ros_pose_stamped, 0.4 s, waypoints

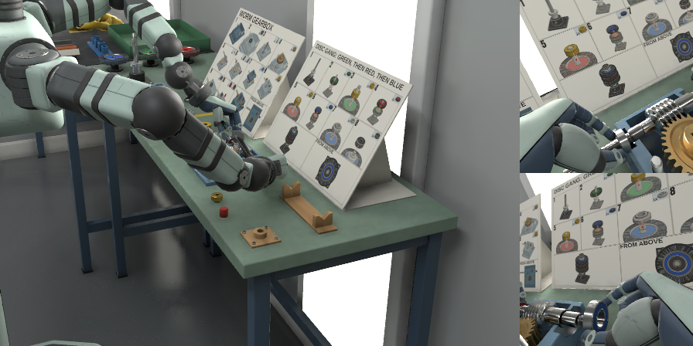R 540 -218 48, -1 91 -42, 100 0 -1, 22, tips 12 16 104, 12 63 105, 6 38 52, -9 36 47. L 533 -45 52, 0 -50 -86, -100 1 0, 6, tips 11 -26 105, 13 -52 105, 6 -37 62, -8 -34 56. Base. Camera -66 -1546 695, 38 83 -42, 91 -41 1
right_pose: {position: {x: 0.5399, y: -0.2185, z: 0.0482}, orientation: {x: -0.596, y: -0.594, z: -0.379, w: 0.385}}
right_gripper: {position: 0.0216}
right_thumb: {thumb_x: 0.0116, thumb_y: 0.0163, thumb_z: 0.1042}
right_index: {index_x: 0.0122, index_y: 0.0632, index_z: 0.1052}
right_middle: {middle_x: 0.0057, middle_y: 0.0377, middle_z: 0.0525}
right_ring: {ring_x: -0.0089, ring_y: 0.0360, ring_z: 0.0473}
left_pose: {position: {x: 0.5333, y: -0.0454, z: 0.0518}, orientation: {x: 0.681, y: -0.685, z: 0.184, w: 0.185}}
left_gripper: {position: 0.0064}
left_thumb: {thumb_x: 0.0110, thumb_y: -0.0257, thumb_z: 0.1050}
left_index: {index_x: 0.0129, index_y: -0.0525, index_z: 0.1048}
left_middle: {middle_x: 0.0056, middle_y: -0.0368, middle_z: 0.0625}
left_ring: {ring_x: -0.0084, ring_y: -0.0337, ring_z: 0.0556}
base: {forward: 0.0000, left: 0.0000, turn_left: 0.000}

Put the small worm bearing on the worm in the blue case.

right_pose: {position: {x: 0.5398, y: -0.2184, z: 0.0483}, orientation: {x: -0.595, y: -0.594, z: -0.379, w: 0.386}}
right_gripper: {position: 0.0065}
right_thumb: {thumb_x: 0.0144, thumb_y: 0.0293, thumb_z: 0.1022}
right_index: {index_x: 0.0139, index_y: 0.0511, index_z: 0.1029}
right_middle: {middle_x: 0.0057, middle_y: 0.0377, middle_z: 0.0524}
right_ring: {ring_x: -0.0088, ring_y: 0.0356, ring_z: 0.0480}
left_pose: {position: {x: 0.5326, y: -0.0522, z: 0.0498}, orientation: {x: 0.680, y: -0.685, z: 0.184, w: 0.185}}
left_gripper: {position: 0.0059}
left_thumb: {thumb_x: 0.0140, thumb_y: -0.0267, thumb_z: 0.1040}
left_index: {index_x: 0.0132, index_y: -0.0531, index_z: 0.1050}
left_ring: {ring_x: -0.0083, ring_y: -0.0330, ring_z: 0.0556}
base: {forward: 0.0000, left: -0.0001, turn_left: 0.000}
